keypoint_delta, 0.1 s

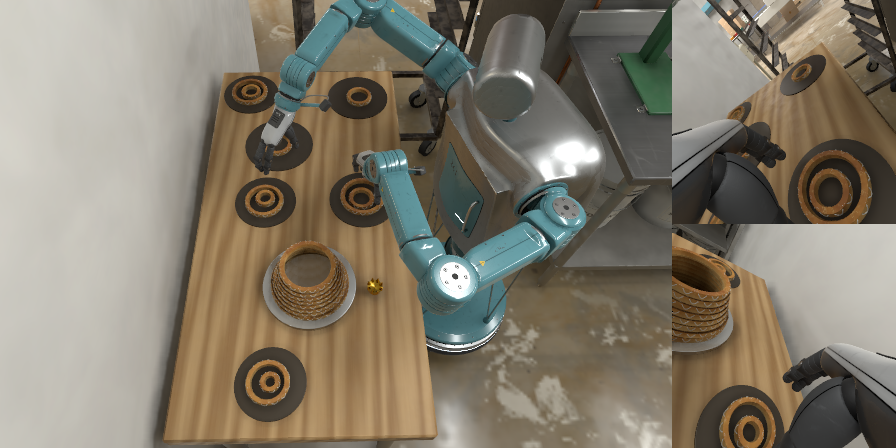R -140 924 797, 1 100 -2, -66 -1 -75, 96, tips 15 -10 124, 21 103 125, 4 104 125. L 90 954 735, 0 100 1, 36 1 -93, 96, tips 15 10 124, 21 -102 126, 4 -104 126. Base. Camera 1976, 0 84 54, 100 -1 0

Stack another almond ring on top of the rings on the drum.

R483503551510500489485500515t500500500i500500500m500500500 L496542535494501500506499504t500500500i500498499m500501500 B500500500
